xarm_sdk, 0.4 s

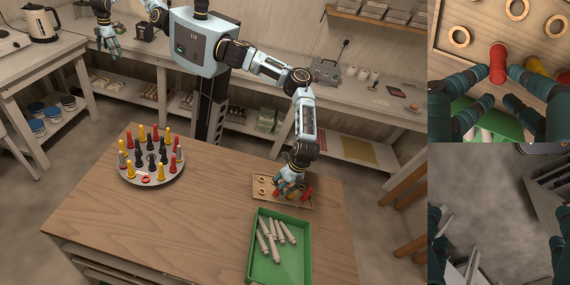R 310 -358 268, 0 0 -100, 0 100 0, 112, tips 19 -66 131, 19 66 131, -19 66 131, -19 -66 131. L 244 683 90, 0 0 -100, -81 58 0, 17, tips 18 16 131, 19 -17 131, -19 -12 131, -19 12 131. Base. Camera 892 738 829, -60 -39 -70, -64 76 13
right.set_servo_cartesian([309.7, -358.0, 267.6, 180.0, -0.1, -180.0])
right.set_gripper_position(850)
right.move_thumb(18.6, -65.8, 131.2)
right.move_index(18.6, 65.7, 131.2)
right.move_middle(-18.6, 65.7, 131.2)
right.move_ring(-18.6, -65.7, 131.2)
left.set_servo_cartesian([244.3, 682.9, 89.7, -179.9, 0.1, -125.5])
left.set_gripper_position(129)
left.move_thumb(18.3, 15.7, 130.9)
left.move_index(18.6, -17.4, 131.0)
left.move_middle(-18.6, -11.8, 131.0)
left.move_ring(-18.6, 12.2, 131.1)
base.move(0.0, 0.0, 0.0)

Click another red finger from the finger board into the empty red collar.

right.set_servo_cartesian([309.7, -358.1, 267.7, 180.0, -0.1, -180.0])
left.set_servo_cartesian([245.2, 683.0, 109.7, -179.9, 0.1, -125.5])
left.set_gripper_position(0)
left.move_thumb(18.3, -12.6, 115.3)
left.move_index(18.6, 22.5, 105.2)
left.move_middle(-18.6, 24.0, 106.0)
left.move_ring(-18.6, -23.5, 106.1)
base.move(0.0, -0.2, 0.0)
